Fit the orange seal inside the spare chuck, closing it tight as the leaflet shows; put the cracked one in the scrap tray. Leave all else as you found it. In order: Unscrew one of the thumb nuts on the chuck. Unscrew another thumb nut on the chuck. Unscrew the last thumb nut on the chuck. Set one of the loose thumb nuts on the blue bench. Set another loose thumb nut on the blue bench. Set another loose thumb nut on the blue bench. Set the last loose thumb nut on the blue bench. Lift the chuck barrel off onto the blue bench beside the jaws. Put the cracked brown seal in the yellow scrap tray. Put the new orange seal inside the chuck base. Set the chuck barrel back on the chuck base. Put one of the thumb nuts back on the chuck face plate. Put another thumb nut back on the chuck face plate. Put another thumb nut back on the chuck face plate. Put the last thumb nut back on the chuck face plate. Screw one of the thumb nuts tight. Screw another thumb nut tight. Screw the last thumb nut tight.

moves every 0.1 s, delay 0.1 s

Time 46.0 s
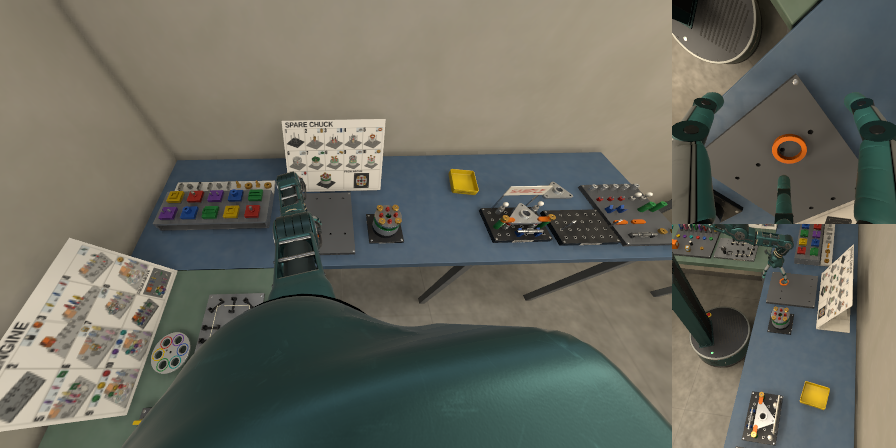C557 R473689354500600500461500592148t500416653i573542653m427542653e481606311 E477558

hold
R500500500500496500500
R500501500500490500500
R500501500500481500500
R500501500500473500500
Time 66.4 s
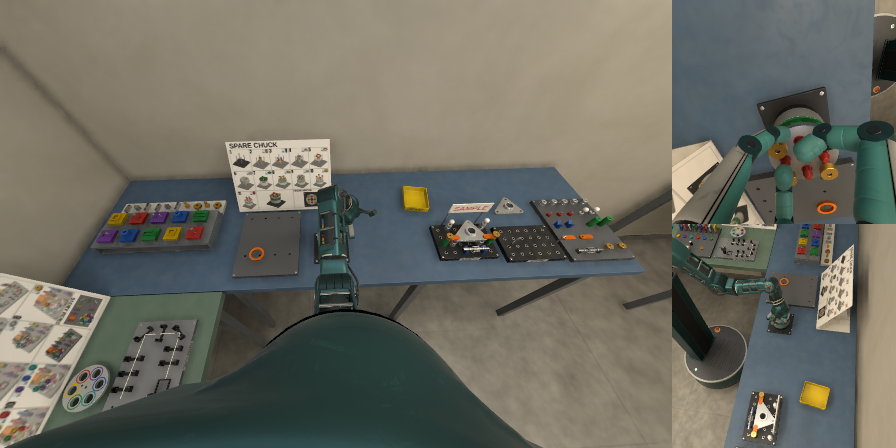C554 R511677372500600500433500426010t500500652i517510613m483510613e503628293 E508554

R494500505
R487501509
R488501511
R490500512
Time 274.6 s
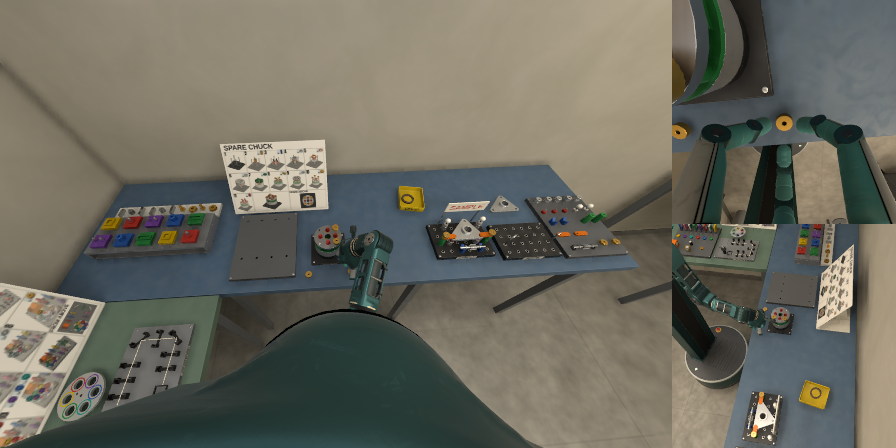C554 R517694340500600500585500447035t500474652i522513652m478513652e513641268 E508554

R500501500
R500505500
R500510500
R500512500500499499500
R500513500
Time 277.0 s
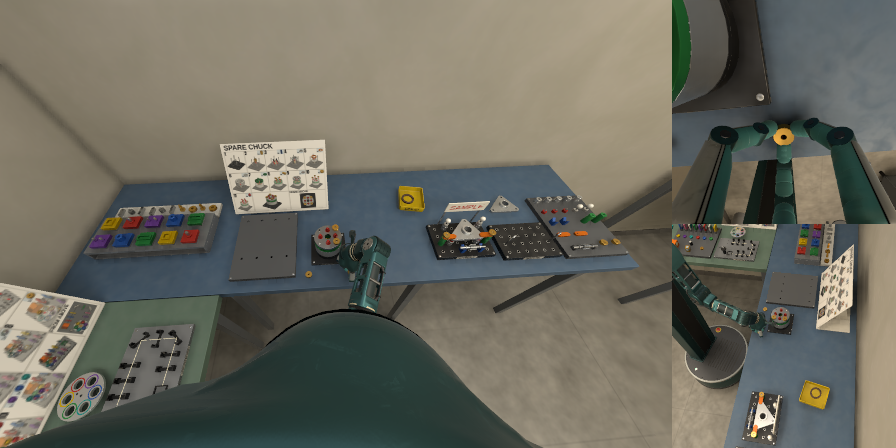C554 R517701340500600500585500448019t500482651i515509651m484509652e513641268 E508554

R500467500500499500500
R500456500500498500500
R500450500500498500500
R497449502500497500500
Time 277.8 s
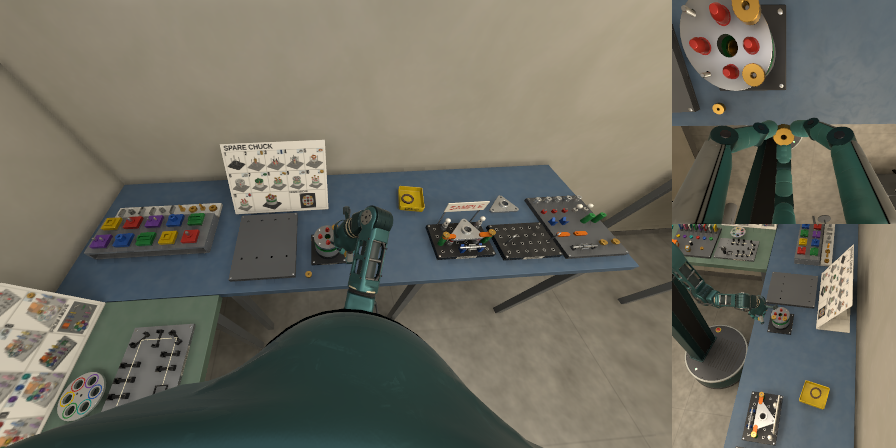C554 R511670344500600500591500458019t500482651i515509651m484509652e512637277 E508554

R455501527500486501500
R459503525500487501500
R472507517500491501500
R485511510501496500500
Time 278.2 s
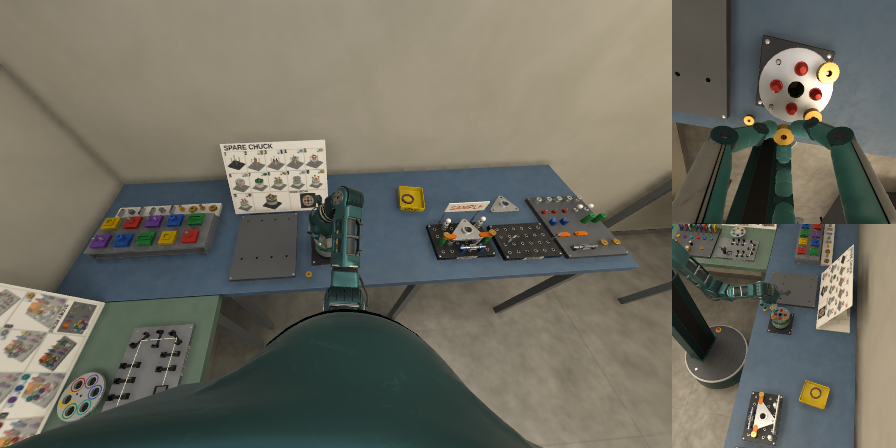C554 R492670355500600500597499477019t500482651i515509651m485509652e507631288 E508554

R495508504501498500500
hold
hold
hold
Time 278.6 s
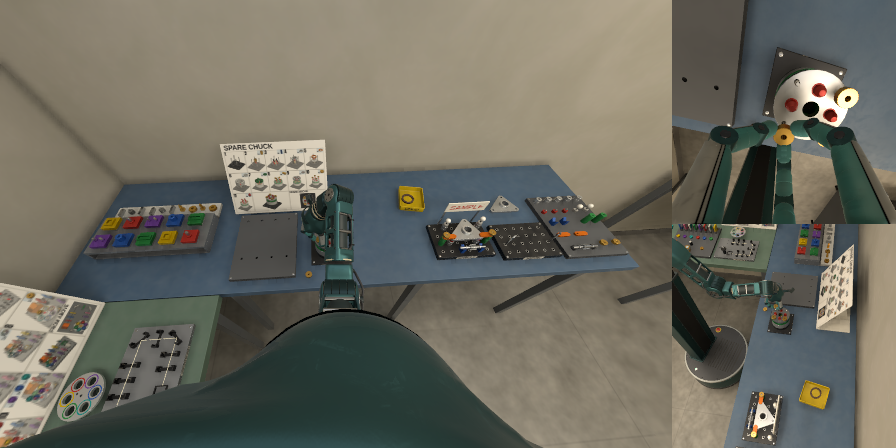C554 R488673358501600500598499482019t500482651i515509651m485509652e505630290 E508554

R499505500
R499509500
R500510500
R500508500
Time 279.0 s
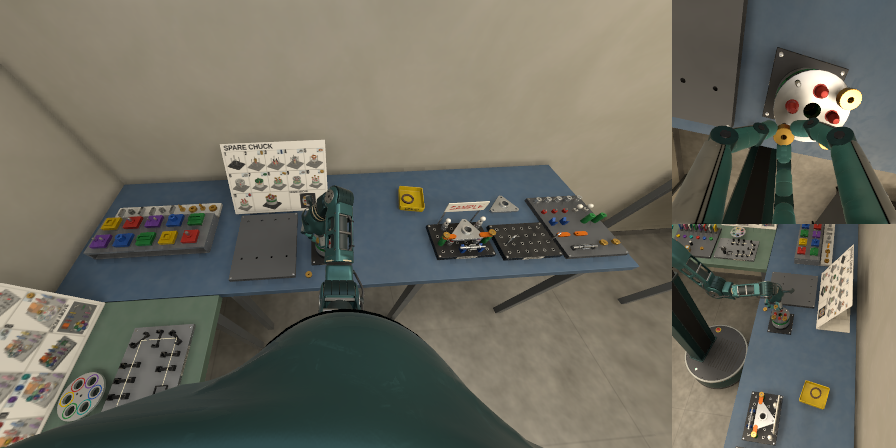C554 R488675358500600500598500482019t500482651i515509651m485509652e505630290 E508554

R500505500
hold
hold
Rt500508496i489493495m511493494
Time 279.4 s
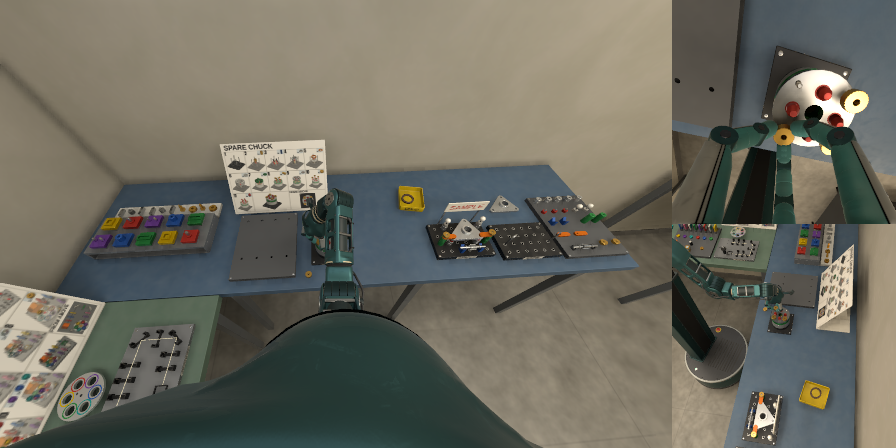C554 R488677358500600500598500482019t500482651i515509651m485509652e505631290 E508554

Rt500503499i496498498m504498498
Rt500499500i501500500m499500500
Rt500499500
Rt500498500i501501500m499501500
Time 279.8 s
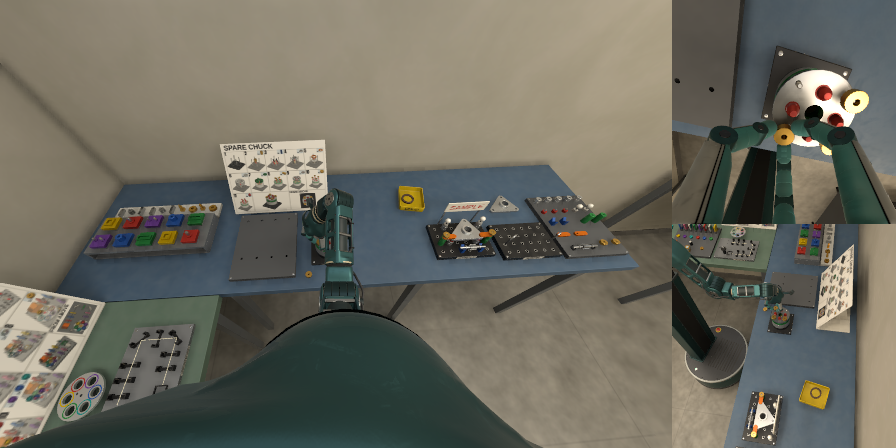C554 R488677358500600500598500482022t500481652i517510652m483510652e505631290 E508554

Rt500498500i502501500m499501500
Rt500495500i504502500m496502500
Ri505503500m496503499
Rt500496501m496502500
hold
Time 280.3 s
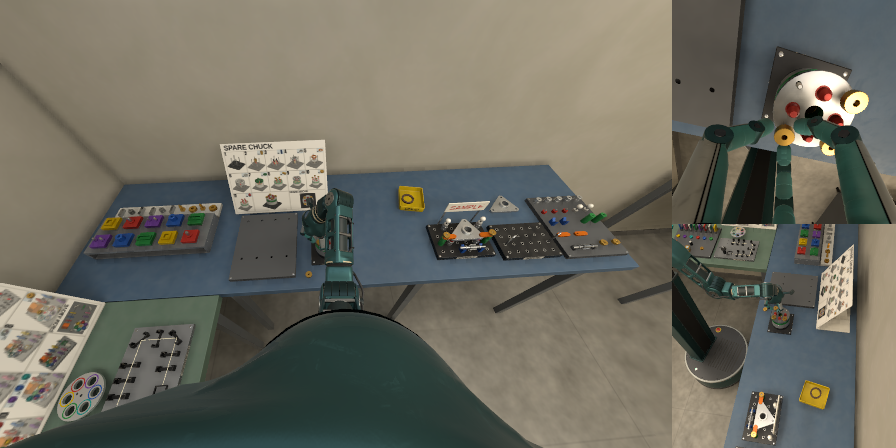C554 R488677358500600500598500482030t500476652i520512652m479512652e505631290 E508554

R500499500
R500492500t500499500
R499484498
R493482486500499500500
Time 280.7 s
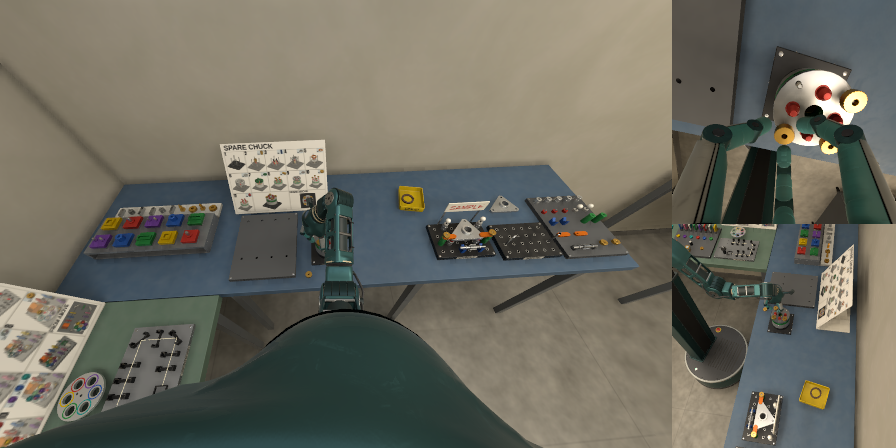C554 R488676358500600500598500482035t500474653i522513652m477513652e505631290 E508554

R485485471500498501500
R480494461500496500500
R478505459499495500500
R482523467499496500500
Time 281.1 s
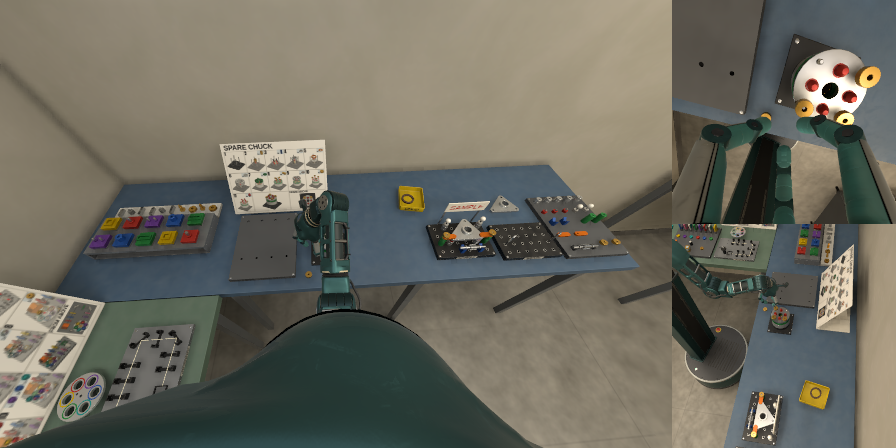C554 R482670348500600501599500485035t500474652i522513652m477513652e503635282 E508554

R489537478
R495544490
R498542497500502501500
R500533500
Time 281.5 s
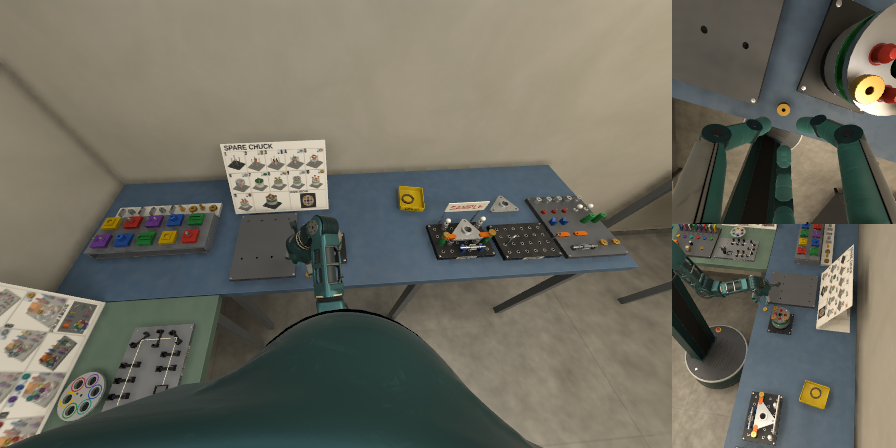C554 R477683337500600500599500488036t500474652i522513652m477513652e502640271 E508554

R501522500500501500500
R500510500
hold
R500500500
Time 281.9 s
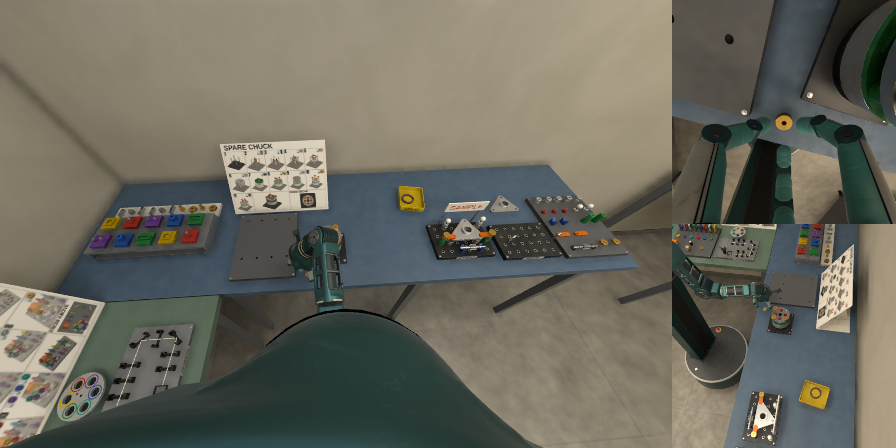C554 R477694337500600500599500486035t500474652i522513652m477513652e502640269 E508554

hold
R500501500
R500505500
R501510500
R501513500500501500500
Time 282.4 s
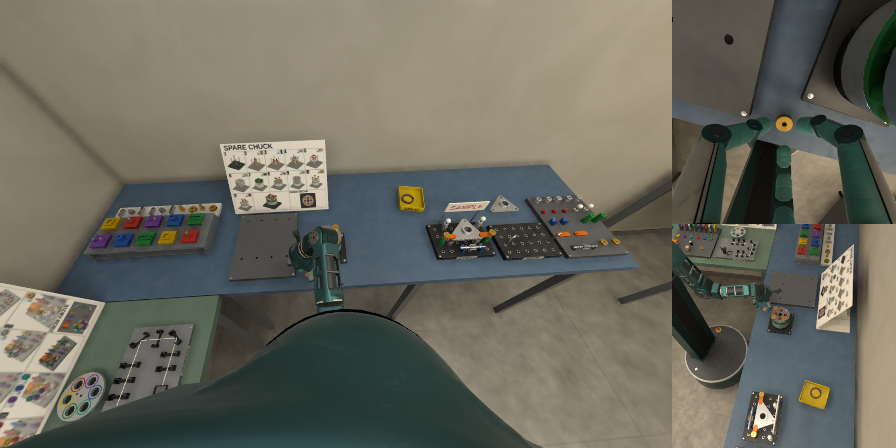C554 R477695337500600500599500486035t500474652i522513652m477513652e502640269 E508554

R500513500
R500512500
R500510500
R500506500
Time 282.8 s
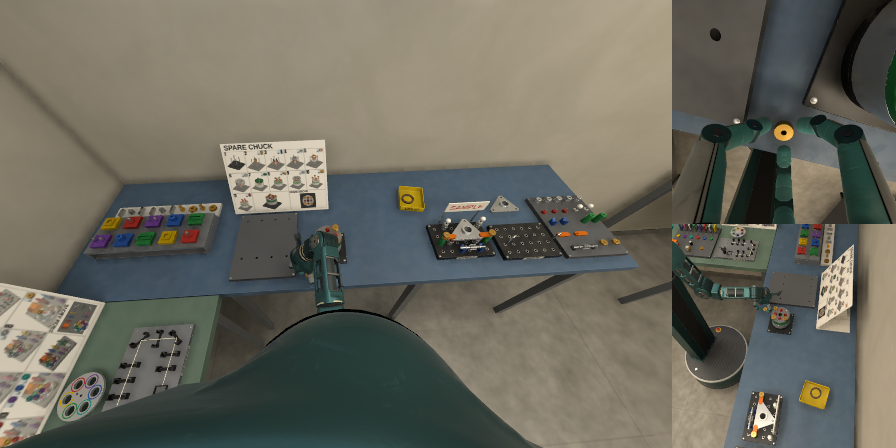C554 R477700337500600500599500485035t500474652i522513652m477513652e502640269 E508554

hold
hold
hold
Rt500505500i497498500m504498500
hold
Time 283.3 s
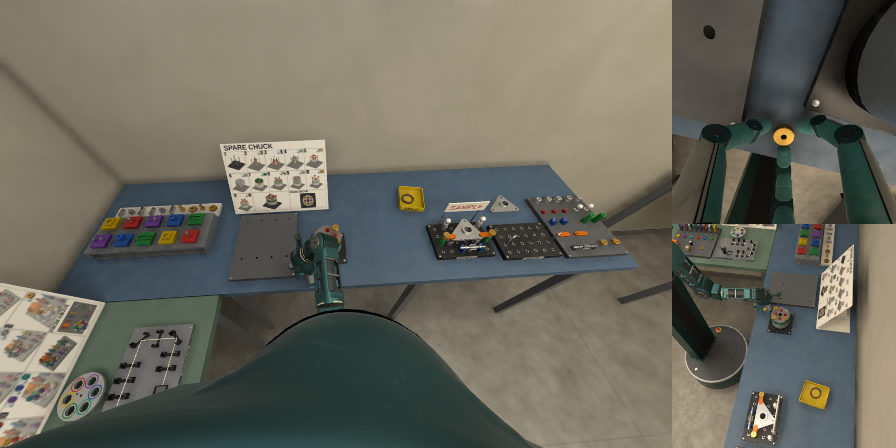C554 R477702337500600500599500485035t500474652i522513652m477513652e502640269 E508554

Rt500505500m504498500
Rt500505500i497498500m504498500
Rt500505500i497498500m504498500
Rt500505500i497498500m504498500
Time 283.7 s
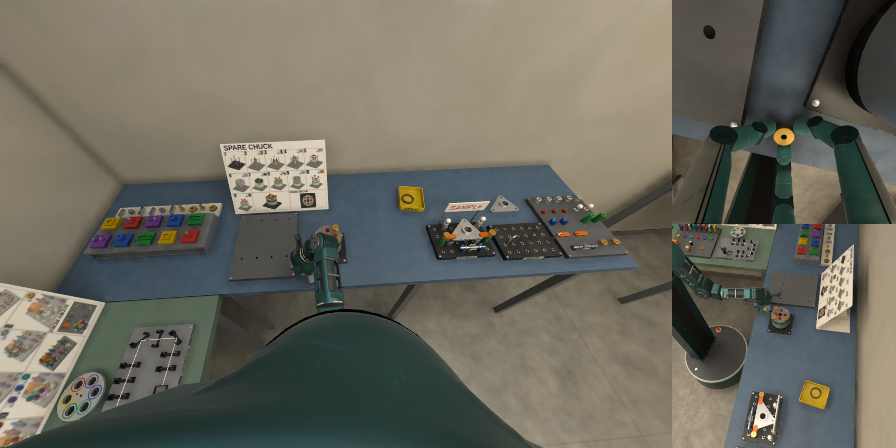C554 R477702337500600500599500485024t500481652i519511652m482510652e502640269 E508554

Rt500501500i497498500m501500500
Rt500503499i498499499m503498499
Rt500508496i492495496m510494495
Rt500513494i486492493m516491492
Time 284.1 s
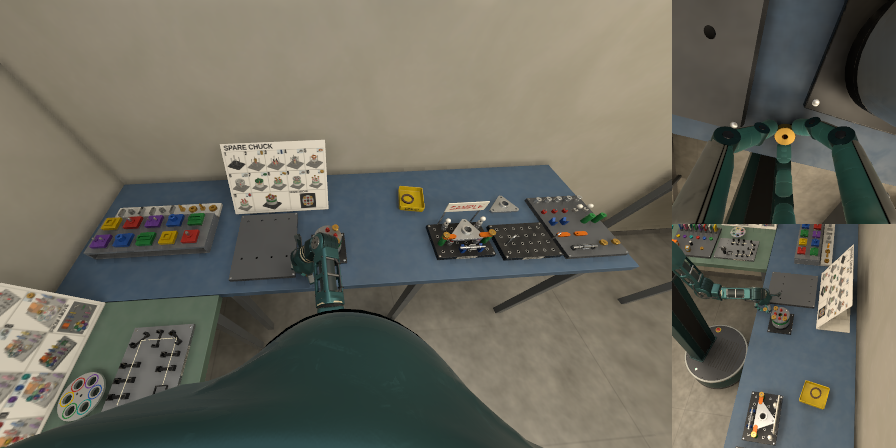C554 R477702337500600500599500485021t500482653i517510652m483510653e502640269 E508554

R500496500t500513493i485491491m517490490
R500488500m516491491
R500478500501497500500t500512494
R500467500500492500500i486492492
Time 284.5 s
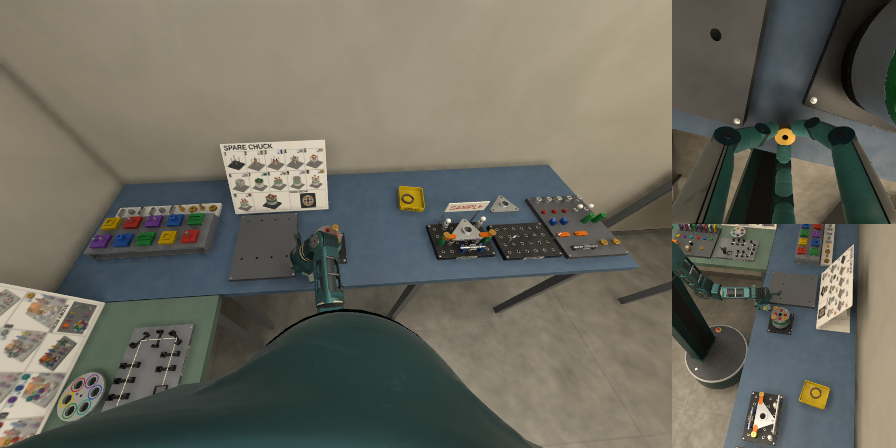C554 R477698337500600500599500486019t500484652i516509651m484509652e502641269 E508554

R500458500500489500500
R500453501500487500500
R501453505499487500500
R504457513499488499500
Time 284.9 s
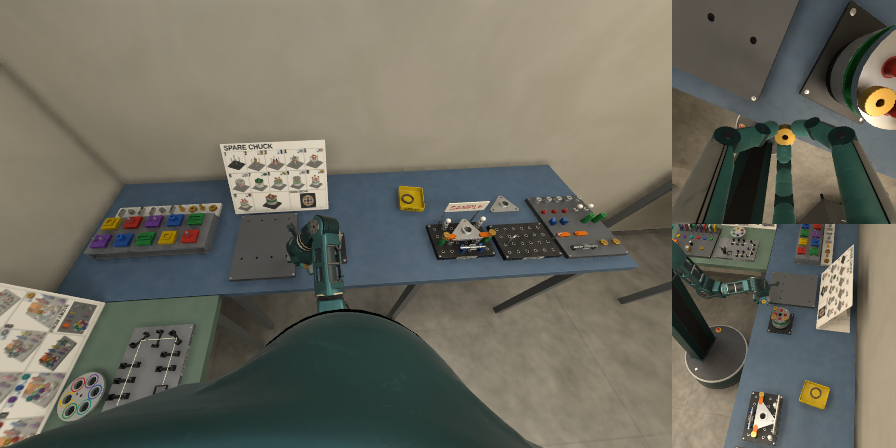C554 R477680337500600501600500503019t500484652i516509651m484509652e502639273 E508554

R507468526499490500500
R511484539499492500500
R513496546499492500500
R513499549500492500500
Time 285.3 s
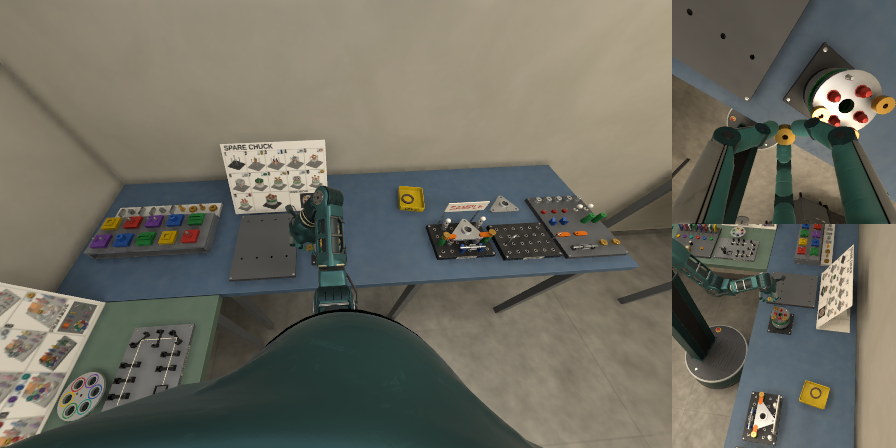C554 R481669350500600500599500517019t500484652i516509651m484509652e502632288 E508554

R513500547501492500500
R512502543501492500500
R509505532501493500500
R505509519500495500500
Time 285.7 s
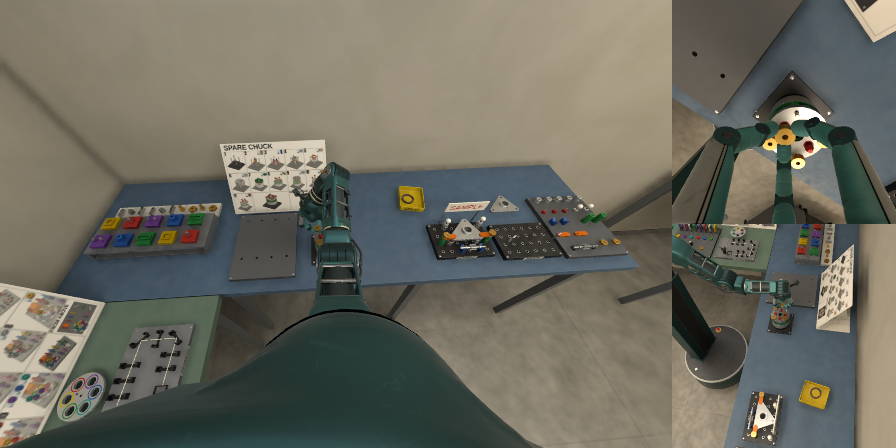C554 R486670369500600500596500529019t500484652i516509651m484509652e504616307 E508554

R503510509500497499500
hold
Rt500510495i488493494m513492492
Rt500508496i491495495m511494494
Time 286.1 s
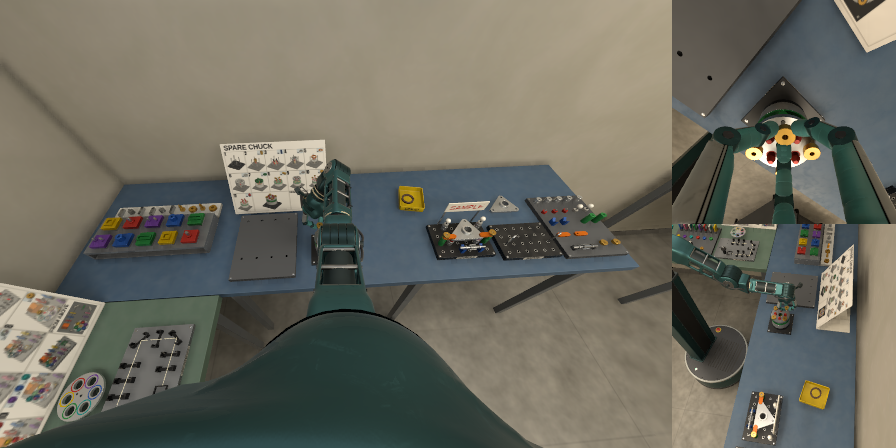C554 R487673373500600500595500533019t500484652i516509651m484509652e504607313 E508554

hold
hold
R499505500
R498509499
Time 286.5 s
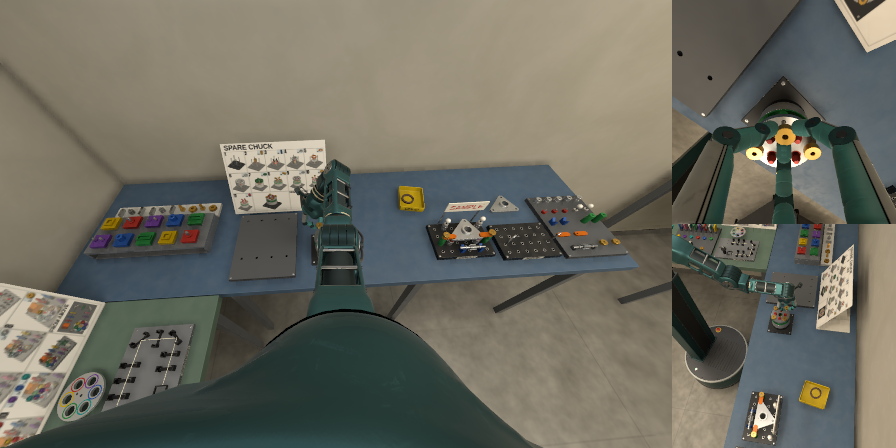C554 R487673373500600500595500533019t500483652i517510651m484509652e504607313 E508554

R498509499
R499508500
R500505500
hold
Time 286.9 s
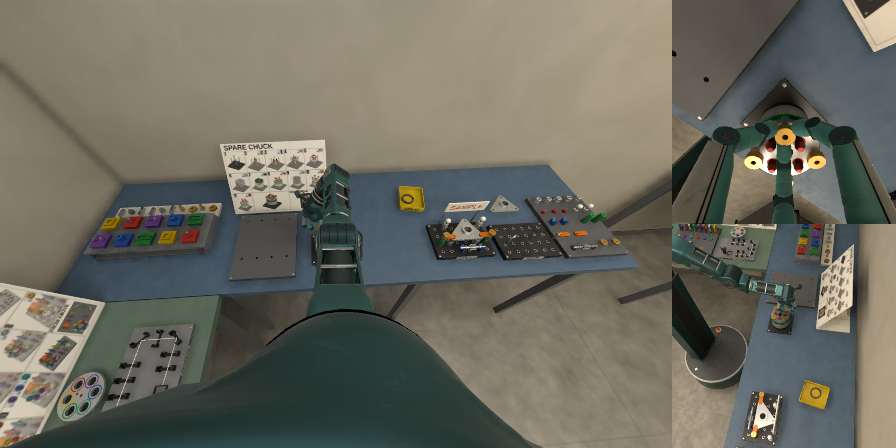C554 R486677373501600500595500533019t500484652i517510651m484509652e504607314 E508554

Ri489494495m512493494
hold
Rt500507497i492495496m509495495
Rt500502499i497498499m503498499
Rt500499500i501500500m499500500
Rt500499500i501501500
Rt500498500i502501500m499501500
Rt500498500i502501500m498501500
Rt500494500i505503500m496503500
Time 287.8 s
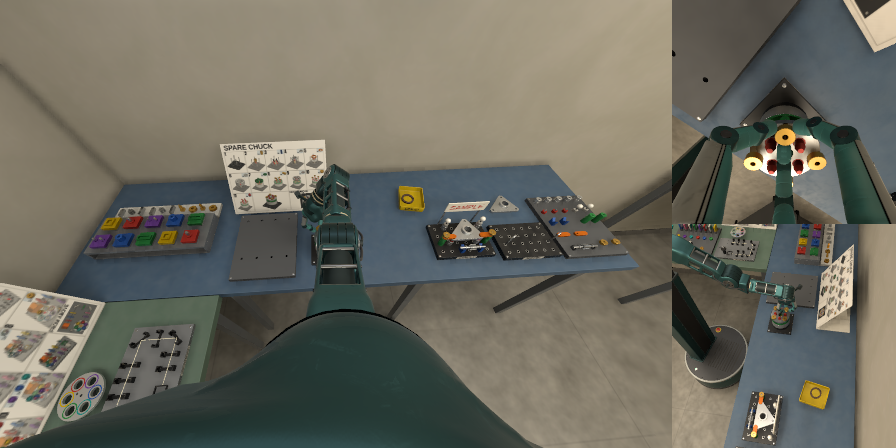C554 R486677373500600500595500533024t500481652i518511652m482511652e504607314 E508554

Rt500494500i504502500
Rt500495500m497502500
Ri501500501
R500499500
R500491500t500499500
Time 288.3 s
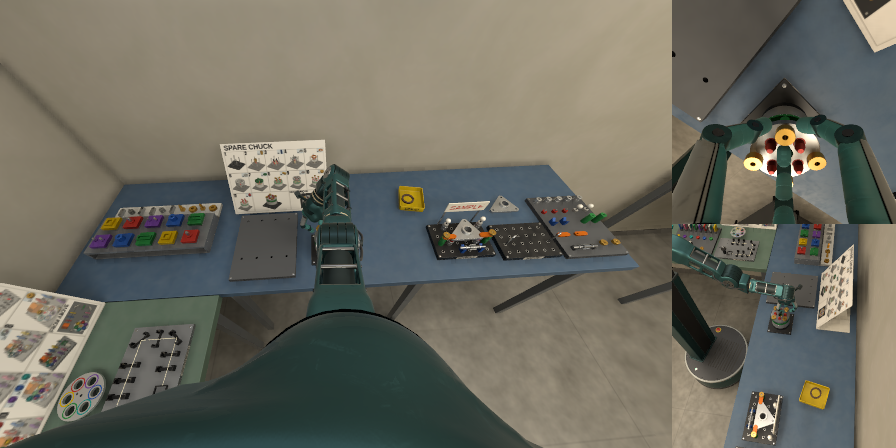C554 R486677373500600500595500533035t500475652i522513652m478513652e504607314 E508554

R499484500501502501500
R498487498500512501500
R497492496500524500500
R495495495500531500500
